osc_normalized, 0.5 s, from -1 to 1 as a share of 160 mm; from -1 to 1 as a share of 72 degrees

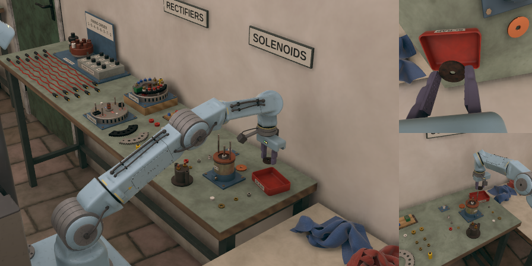R 749 -17 107, -1 0 -100, 5 100 0, 39. Camera -399 -1164 1080, 53 70 -48, 79 -61 -1

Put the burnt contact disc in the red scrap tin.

[0.019, -0.059, -0.263, 0.000, 0.000, 0.155, 0.08]
